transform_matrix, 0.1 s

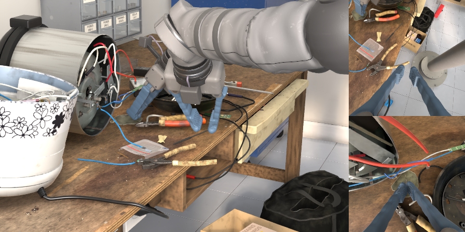R 631 -45 23, 60 -11 -79, -17 -99 0, 0. L 385 215 109, 0 -58 -81, -100 -1 0, 14. Camera 128 1241 479, 28 -90 -32, -95 -30 0
right matrix: 0.778 -0.172 0.604 0.631 -0.135 -0.985 -0.107 -0.045 0.614 0.002 -0.789 0.023; gripper: 0.000
left matrix: 0.004 -1.000 0.003 0.385 -0.815 -0.005 -0.580 0.215 0.580 0.000 -0.815 0.109; gripper: 0.014

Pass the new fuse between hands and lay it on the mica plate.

right matrix: 0.778 -0.171 0.605 0.633 -0.134 -0.985 -0.106 -0.045 0.614 0.001 -0.789 0.020; gripper: 0.015
